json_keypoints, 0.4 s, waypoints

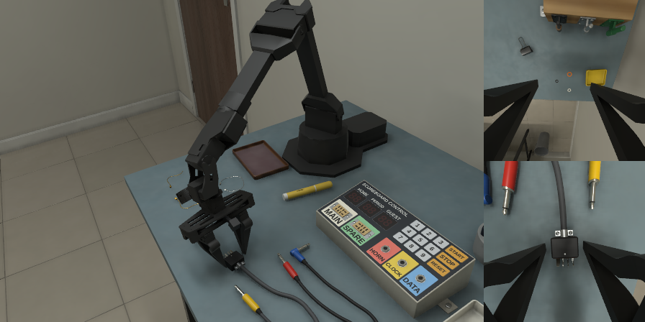R 437 -257 22, -6 27 -96, 97 23 0, 47. L 396 470 201, -1 2 -100, 0 100 2, 66. Camera 639 284 618, -34 -76 -55, -88 46 -9
{"right": {"points": [444.6, -288.6, 137.7, 404.7, -264.2, 22.2, 469.9, -248.9, 22.3]}, "left": {"points": [396.9, 467.7, 320.7, 395.7, 513.0, 201.5, 396.0, 427.0, 199.9]}}

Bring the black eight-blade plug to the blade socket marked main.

{"right": {"points": [443.6, -287.4, 129.4, 403.8, -262.7, 14.0, 469.0, -247.5, 14.2]}, "left": {"points": [396.8, 467.8, 320.7, 395.6, 513.0, 201.5, 395.9, 427.0, 199.9]}}
